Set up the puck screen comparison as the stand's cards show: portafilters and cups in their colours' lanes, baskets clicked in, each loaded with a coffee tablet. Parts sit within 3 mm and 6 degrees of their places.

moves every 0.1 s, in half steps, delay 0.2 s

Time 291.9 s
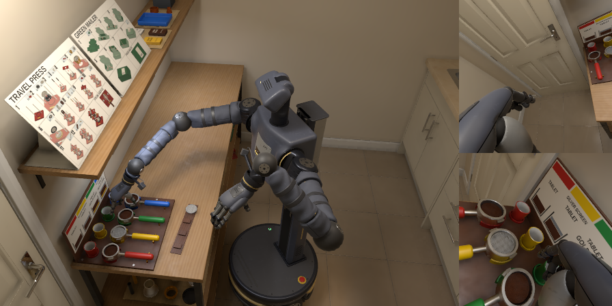C542 R374837534500600500416500445071t515489623i516605624m506543579r490540566l478539560e441770610 L499740444500600500592500540096t515512623i521394624m504394625r487393622l472396602e575745426

Rm500501497
R503500501t500509501i499496501
R519500504t500512501i500488501
R537498507t500513501i500489501e500488532
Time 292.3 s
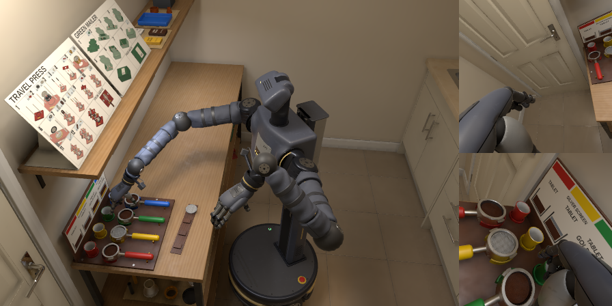C542 R374837534500600500416500446066t515493624i515602625m506544574r490540566l478539560e441770610 L499740443500600500592500540096t515512623i521394624m504394625r487393622l472396602e575745426

R563498512t500510497i500487495e499482548
R584498519t500511491i500488488
R598500522t500511487i500490490
R602498521t501509497i501496501m500500499r500500499l501500499
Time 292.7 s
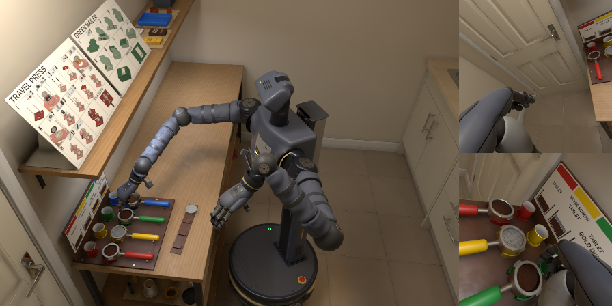C542 R389837537499600500416499446040t515508619i515583617m506544574r490540566l478539560e441768620 L499740444500600500592500540096t515512623i521394624m504394625r487393622l472396602e575745426

R606500519t500500498i500499496m501500500r500501500l501500500
R607502521t500500496i500499497r500501500e510498543
R605502522t500506493i500495497m500500499r500500499l500500499e510498537
R605500522t500500497i500500497m499500500r500499500l499500500e510504532
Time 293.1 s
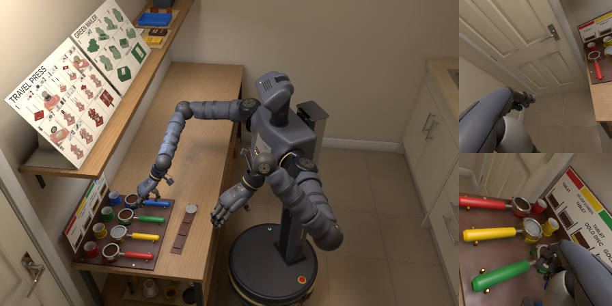C542 R409837541499600499416499446035t516512615i515580614m507544574r490541566l479539559e444768632 L499740444500600500592500540096t515512623i521394624m504394625r487393622l472396602e575745426

R605506522t500501501i500498498l499500500e509510524
R604512520t500504501i501494497m500500498r500500498l500500498
R600524520t499500500i500501500m501500500r500501500l501500500
R593538520t500504498i500496499m501500499r500501499l501500499
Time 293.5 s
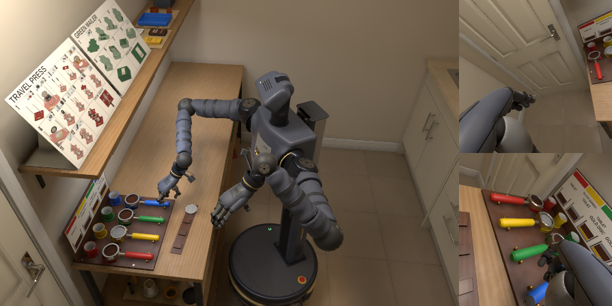C542 R435838546499600499416499446028t515517612i516576611m506544573r490540564l478539558e446770638 L499740444500600500592500540096t515512623i521394624m504394625r487393622l472396602e575745426

R577556516t500496497i499505499m500500502r500500502l500500502e508540493
R557570510502500499500l500500501e506542487
R530564506t500496499
R511546502
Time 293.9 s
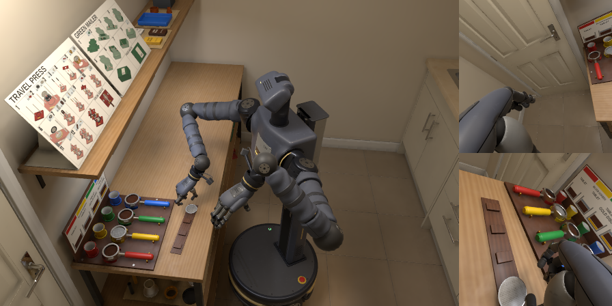C542 R450851549500600500416500446032t515515609i515580610m506544574r490540566l479539559e448779638 L499740444500600500592500540096t515512623i521394624m504394625r487393622l472396602e575745426

R503524501
hold
R500500500
hold
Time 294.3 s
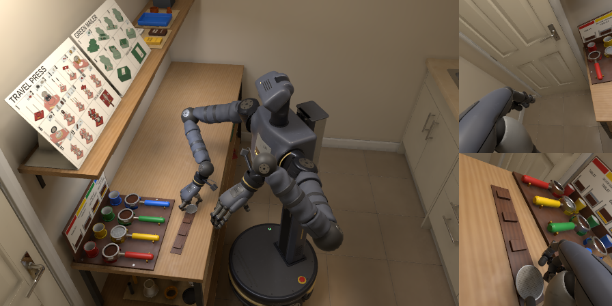C542 R450856549500600500416500446034t515514609i515580610m506544575r490540566l479539559e448783637 L499740444500600500592500540096t515512623i521394624m504394625r487393622l472396602e575745426

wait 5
R497502499
R496506500
R498512501
R501516502
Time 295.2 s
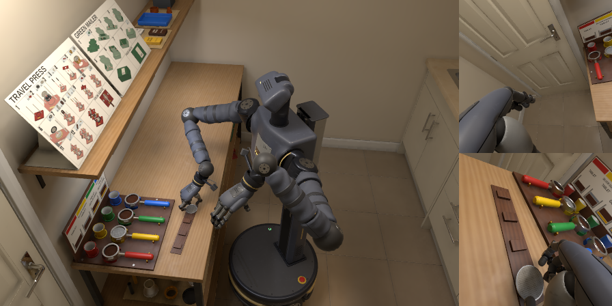C542 R450856549500600500416500446034t515514609i515580610m506544575r490540566l479539559e448783637 L499740444500600500592500540096t515512623i521394624m504394625r487393622l472396602e575745426

R503516501
R502512499
hold
hold
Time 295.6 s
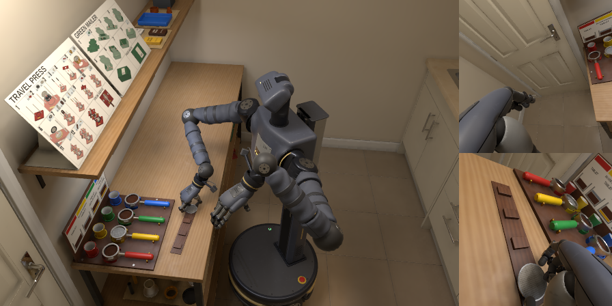C542 R450859549500600500416500446034t515513609i515581610m506544575r490540566l479539559e449784636 L499740444500600500592500540096t515512623i521394624m504394625r487393622l472396602e575745426

R498502501t500502500i500498500
Rt501505499i501494499m500500498r500500498l500500499
Rm500500497r500500497l500500498
R500502500m500500497l501500497
Ri500496500m500500497r500500497
Rm500500497r500501498l500501498
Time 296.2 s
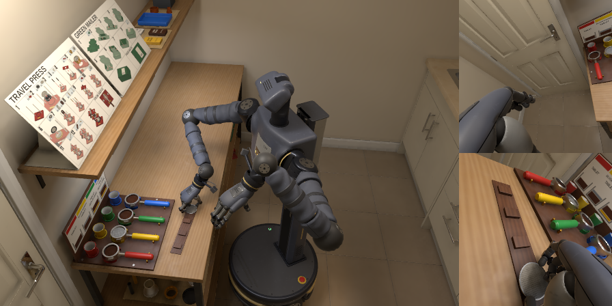C542 R450859549500600500416500446032t515514609i515579610m506544572r490540564l478539558e449784637 L499740444500600500592500540096t515512623i521394624m504394625r487393622l472396602e575745426

Rt500504500
hold
hold
hold
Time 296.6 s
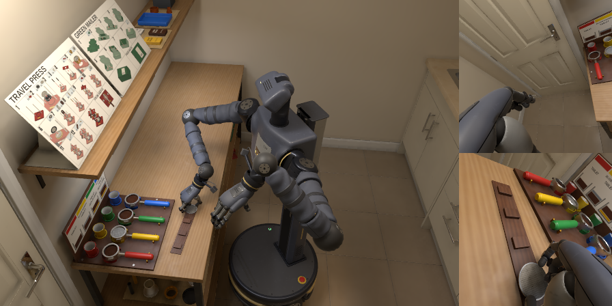C542 R450859549500600500416500446031t515515608i515578610m506544569r490541562l478540556e449784637 L499740444500600500592500540096t515512623i521394624m504394625r487393622l472396602e575745426

R500502500
R500500500
R500496500
R500494500i501497499m500500499r499500499l501500499
R500490500
R500488500t501504499i501495498m500500498r500501498
R500488500
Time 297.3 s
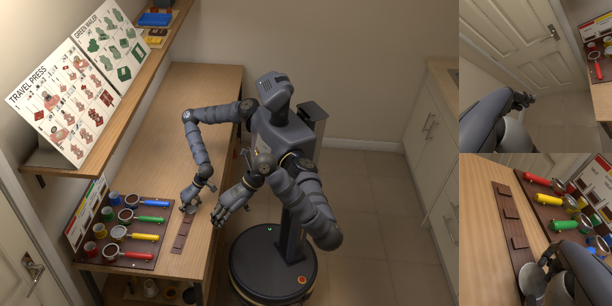C542 R450858549500600500416500446031t515516609i516578610m506544568r490541561l479540555e449784637 L499740444500600500592500540096t515512623i521394624m504394625r487393622l472396602e575745426

Rt500506499i500494499m500500498r500501498l500501498
hold
Rt500508498i501493498m500501498r500501498
Rm500501498r500501498l500501498
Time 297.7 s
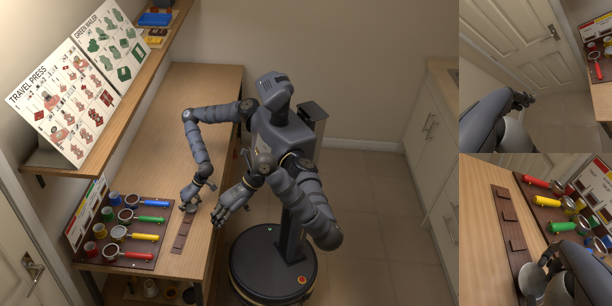C542 R450856549500600500416500446031t515516609i515578610m506544566r490542559l479541553e449783637 L499740444500600500592500540096t515512623i521394624m504394625r487393622l472396602e575745426

hold
hold
R498482501i501492498m500500498r499501499e496486501
R492464501e493472505
R475446503
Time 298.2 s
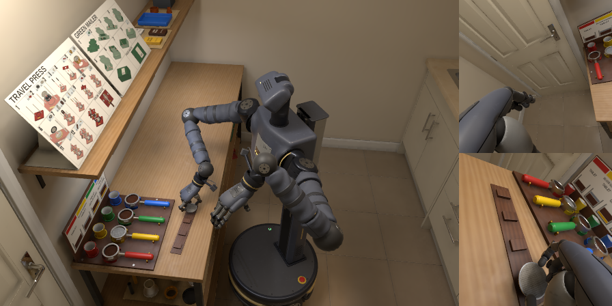C542 R450855549500600500416500446031t516516608i516578610m506545564r490543557l478542551e448782637 L499740444500600500592500540096t515512623i521394624m504394625r487393622l472396602e575745426

R457436506
R433442509
R413456512
R402472514e501462519
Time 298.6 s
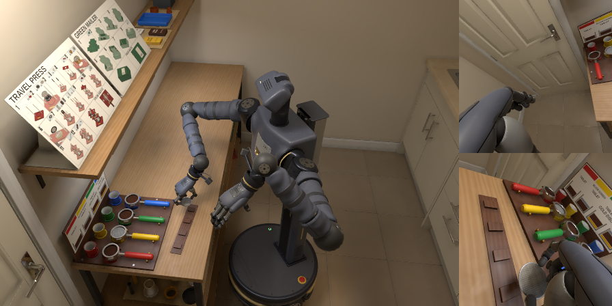C542 R438842551500600500416500446031t516516608i516578610m506545563r489543557l478542551e448773641 L499740444500600500592500540096t515512623i521394624m504394625r487393622l472396602e575745426

R400484513
R398494513
R398498513
R398498513500500500500
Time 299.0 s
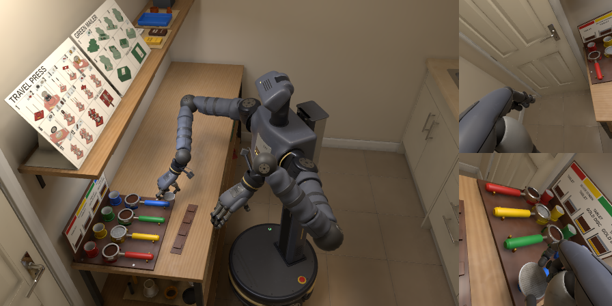C542 R419839553500600500416500446031t516516608i515578610m506545563r489543557l478542551e448767644 L499740444500600500592500540096t515512623i521394624m504394625r487393622l472396602e575745426

R398498513e492488484
R398500513e489488476
R400502513e490496474
R406508512e490506469
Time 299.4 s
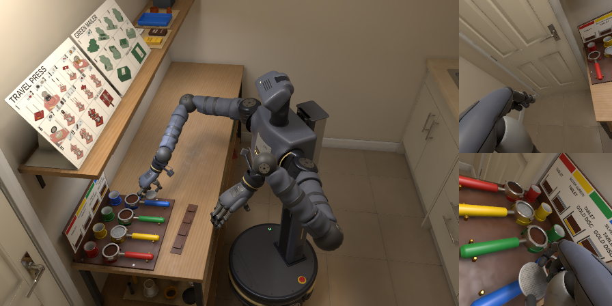C542 R397839556501600500416501446031t516516608i515578610m506545563r489543557l478542551e446765641 L499740444500600500592500540096t515512623i521394624m504394625r487393622l472396602e575745426

R414514511e488508462
R439522508
R465524505
R486516503
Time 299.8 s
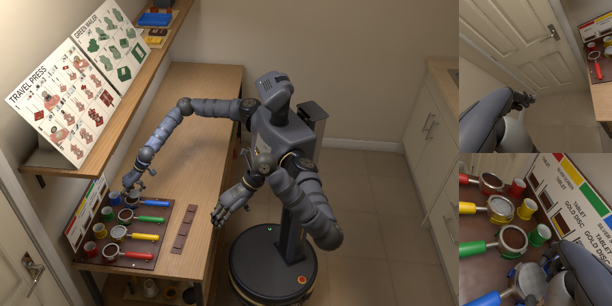C542 R379842558501600500416501446031t516516608i515578610m506545563r489543557l478542551e444767633 L499740444500600500592500540096t515512623i521394624m504394625r487393622l472396602e575746426

hold
hold
hold
hold
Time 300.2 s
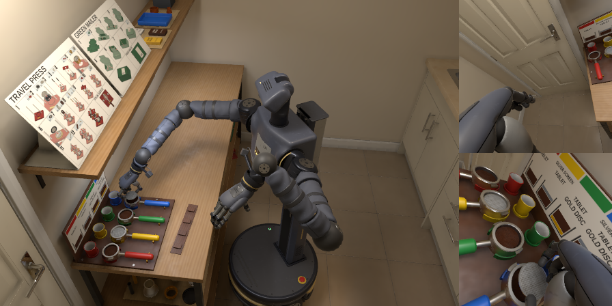C542 R377844559500600500416500446031t516516608i515578610m506545563r489543557l478542551e443768632 L499740444500600500592500540096t515512623i521394624m504394625r487393622l472396602e575745426

hold
R501508502
R501516502
R501518502
R498514501
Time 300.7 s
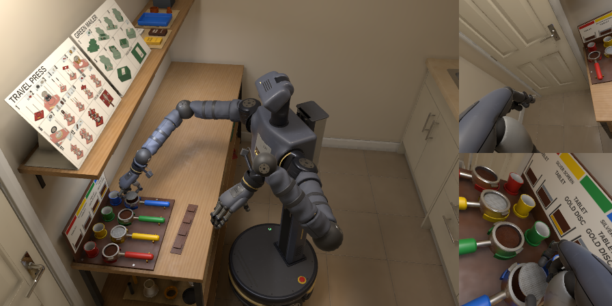C542 R377845559500600500416500446031t516516608i515578610m506545563r489543557l478542551e444769632 L499740444500600500592500540096t515512623i521394624m504394625r487393622l472396602e575745426

R500512500
R502512499
hold
hold
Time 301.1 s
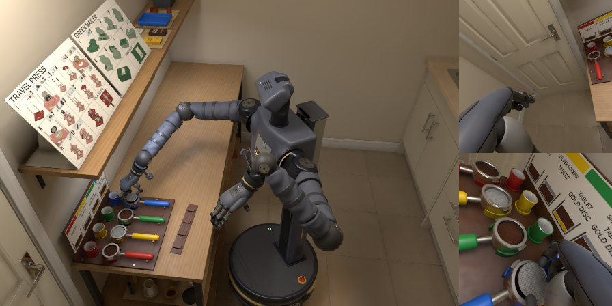C542 R377848559500600500416500446031t516516608i515578610m506545563r489543557l478542551e444771631 L499740444500600500592500540096t515512623i521394624m504394625r487393622l472396602e575745426

R498500501
hold
Rt500506499i501494498
Rt500502500i500498500
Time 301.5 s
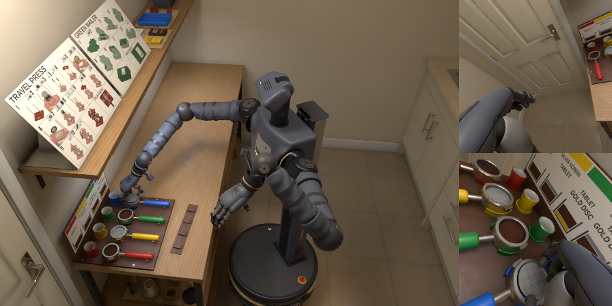C542 R377849559500600500416500446031t516516608i515578610m506545563r489543557l478542551e444771631 L499740444500600500592500540096t515512623i521394624m504394625r487393622l472396602e575745426

R501498502t500499501i500501501
R501496502t500498503i500502504
R500494500t500497504i500503505
R500494500t500497504m500499504r500499502l500499501
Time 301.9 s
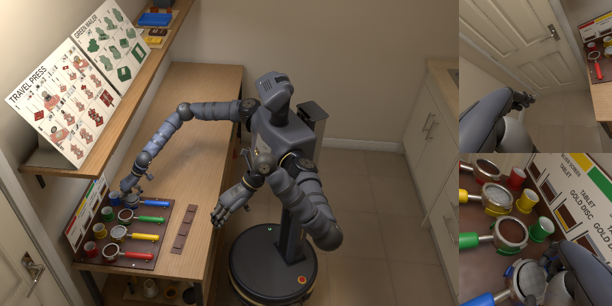C542 R377849559500600500416500446032t515515610i515579611m506545563r489543557l478542551e444771631 L499740444500600500592500540096t515512623i521394624m504394625r487393622l472396602e575745426

R500494500t500497503i500502501m500499506l500500503
R500488500r501497504l501498505
R502480499m500500506r500499503l500499503
R502472499m500500505l501498503
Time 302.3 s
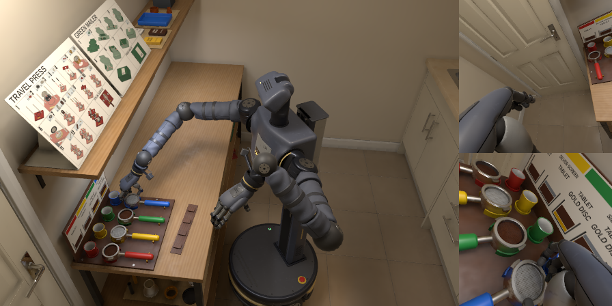C542 R377847559500600500416500446037t515511614i515582615m506544568r490542559l478541554e444770632 L499740444500600500592500540096t515512623i521394624m504394625r487393622l472396602e575745426

R500468500m500500505r500500502l501499503
R500470500r500500502l501499503
R500476500r500500502
R500486500r500500502l500500502
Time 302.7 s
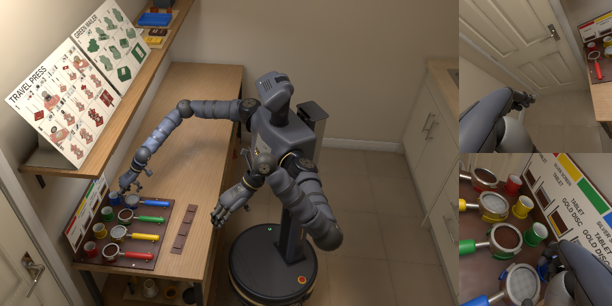C542 R377841559500600500416500446037t515511614i515583615m506544574r490541562l479539558e444767633 L499740444500600500592500540096t515512623i521394624m504394625r487393622l472396602e575745426

Ri500501500r500500502
R500500500r500500502
hold
R500496500t500497503i500504506r500499501e500492500
R500484500t500492509i500508511e501486504
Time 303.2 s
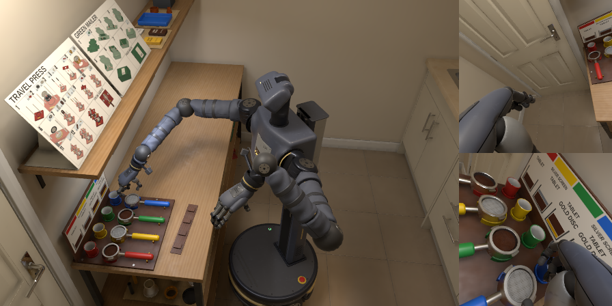C542 R377839559500600500416500446038t515511614i515583615m506544574r490541565l478539560e444766634 L499740444500600500592500540096t515512623i521394624m504394625r487393622l472396602e575745426

R504466500t497490509e502480510
R518448502t499492506i500506504e503472520
R536434503t501496503
R561444509
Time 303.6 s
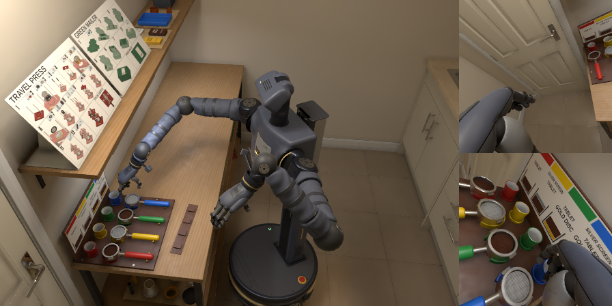C542 R379832559500600500416500446053t514501623i515592625m506544574r490540566l478539560e444762636 L499740443500600500592500540096t515512623i521394624m504394625r487393622l472396602e575745426

R583462511t501499500
R594472511
R596476510
R598480510e521490543
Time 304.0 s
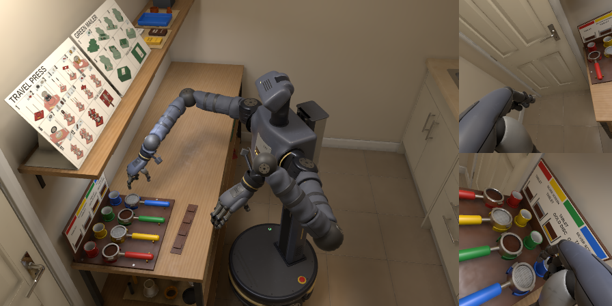C542 R397822561500600500416500446055t515499624i515594625m506544574r490540566l478539560e448758647 L499740444500600500592500540096t515512623i521394624m504394625r487393622l472396602e575745426

R601480511e522490541
R599480511e521490533
R596480510e518492531
R593482509e516494524
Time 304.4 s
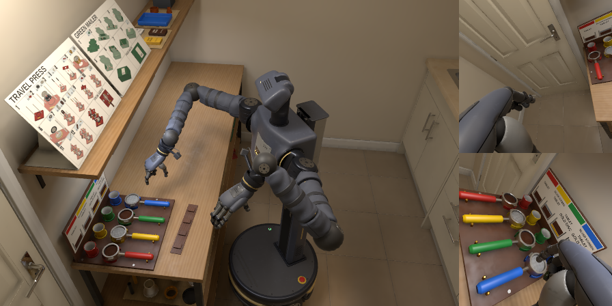C542 R419817564499600500416500446055t515499624i515594625m506544574r490540566l478539560e453756655 L499740444500600500592500540096t515512623i521394624m504394625r487393622l472396602e575745426

R585484508e512494521
R565488507
R543492505
R522496502
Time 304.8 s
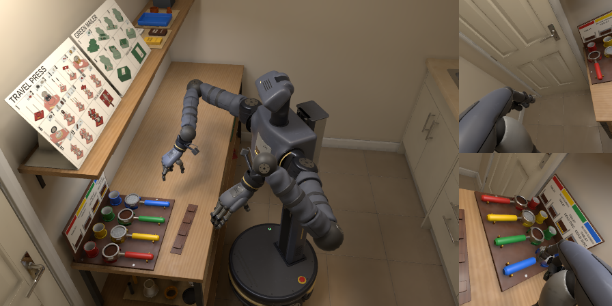C542 R435814565500600500416500446055t515499624i515594625m506544574r490540566l478539560e456755660 L499740444500600500592500540096t515512623i521394624m504394625r487393622l472396602e575745426

hold
hold
hold
hold
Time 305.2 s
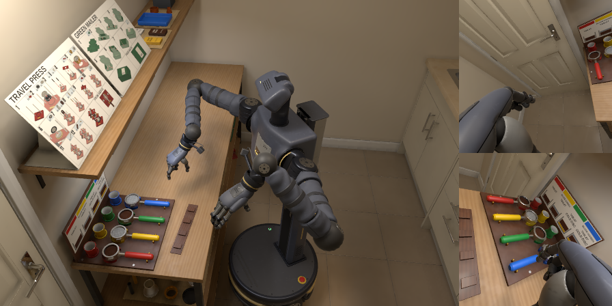C542 R437814566500600500416500446055t515499624i515594625m506544574r490540566l478539560e456755660 L499740444500600500592500540096t515512623i521394624m504394625r487393622l472396602e575745426

hold
hold
hold
hold
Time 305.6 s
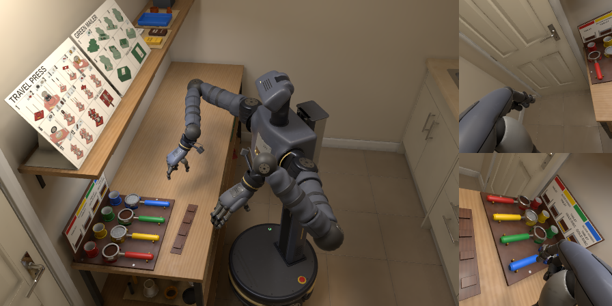C542 R437814566500600500416500446055t515499624i515594625m506544574r490540566l478539560e456755660 L499740444500600500592500540096t515512623i521394624m504394625r487393622l472396602e575745426

hold
hold
hold
hold
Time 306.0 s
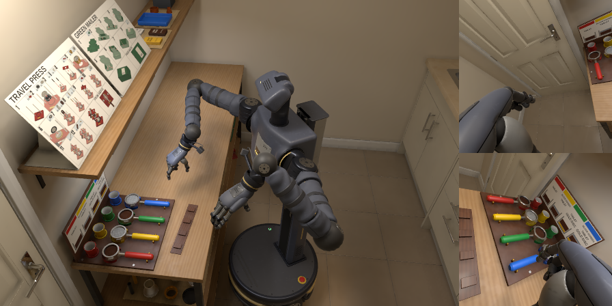C542 R437814566500600500416500446055t515499624i515594625m506544574r490540566l478539560e456755660 L499740444500600500592500540096t515512623i521394624m504394625r487393622l472396602e575745426

done
